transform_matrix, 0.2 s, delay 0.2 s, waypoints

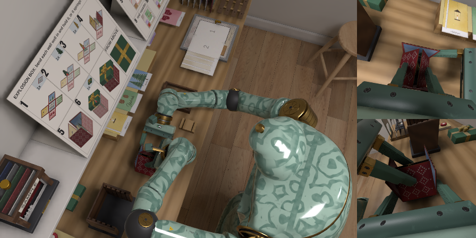R 552 6 847, -8 84 -54, 100 9 0, 88. L 540 41 875, 57 5 -82, 9 -100 0, 43. Base. Camera 272 429 2077, 18 -43 -88, -91 -42 2
right matrix: -0.047 0.996 -0.075 0.552 0.542 0.089 0.835 0.006 0.839 -0.001 -0.544 0.847; gripper: 0.088
left matrix: 0.818 0.095 0.567 0.540 0.078 -0.995 0.055 0.041 0.570 -0.001 -0.822 0.875; gripper: 0.043
base: 0.000 0.000 0.000

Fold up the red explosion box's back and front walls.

right matrix: -0.045 0.996 -0.076 0.552 0.549 0.088 0.831 0.007 0.835 -0.004 -0.551 0.847; gripper: 0.081
left matrix: 0.819 0.096 0.565 0.540 0.078 -0.995 0.055 0.041 0.568 -0.001 -0.823 0.875; gripper: 0.042
